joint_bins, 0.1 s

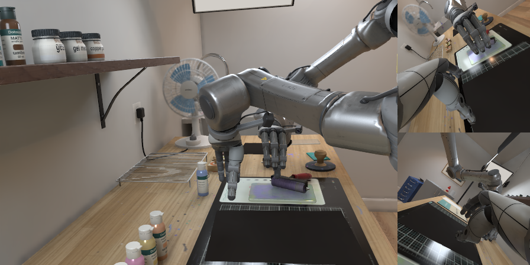R joints 48 36 -85 100 -15 14 63, 449 125 119, -3 64 -77, -4 77 64, 45, tips 14 20 134, 25 82 135, 6 81 135, -11 82 131. L joints 31 55 -36 114 81 -70 -33, 549 232 113, -1 5 -100, -15 99 5, 104, tips 9 10 133, 25 -112 135, 6 -113 135, -11 -113 131. Torso joints 794. Camera 445 988 406, 22 -95 -21, -97 -21 -7

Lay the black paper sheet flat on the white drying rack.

128 128 128 128 128 128 128 112 128 128 128 128 128 128 128 128 128 128 128 128 126 125 124 128 125 130 124 255 128 128 128 128 128 128 128 128 128 128 128 128 128
